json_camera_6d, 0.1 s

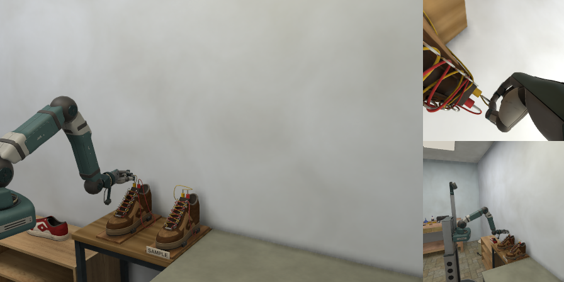R -344 158 1988, 91 -3 42, -41 -28 87, 0, tips 18 39 106, 19 52 108, 7 45 63. Camera 876, 0 -97 -25
{"arm": {"position": [-0.344, 0.158, 1.988], "rotation": [-0.094, 0.960, 0.264, -0.415, -0.279, 0.866], "gripper": 0.000, "thumb": [0.018, 0.039, 0.106], "index": [0.019, 0.052, 0.108], "middle": [0.007, 0.045, 0.063]}}

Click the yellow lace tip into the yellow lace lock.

{"arm": {"position": [-0.344, 0.161, 1.990], "rotation": [-0.094, 0.960, 0.265, -0.414, -0.280, 0.866], "gripper": 0.000, "thumb": [0.020, 0.051, 0.099], "index": [0.021, 0.041, 0.101], "middle": [0.007, 0.045, 0.063]}}
